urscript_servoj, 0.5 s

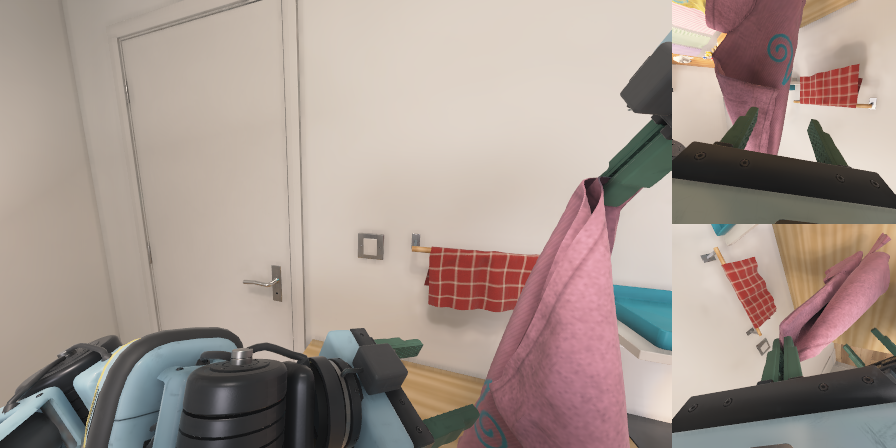R joints 146 30 -63 89 88 -105 -28, 497 -138 597, 64 17 -75, -76 6 -64, 3. L joints 104 38 -64 141 35 -67 48, 441 9 389, 71 -66 -24, 70 66 26, 70. Torso joints 436. Base. Head 20 10. Camera 185 32 604, 93 34 -17, 34 -94 0
servoj([2.5478, 0.5191, -1.0927, 1.5612, 1.5320, -1.8313, -0.4917]) # right
rq_move(249) # right
servoj([1.8095, 0.6634, -1.1221, 2.4666, 0.6096, -1.1772, 0.8380]) # left
rq_move(93) # left
set_torso([0.436])
set_base([0.000, 0.000, 0.0000])
set_head([0.3490, 0.1754])

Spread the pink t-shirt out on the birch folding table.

servoj([2.5478, 0.5195, -1.0924, 1.5611, 1.5322, -1.8312, -0.4931]) # right
rq_move(255) # right
set_head([0.3475, 0.1783])
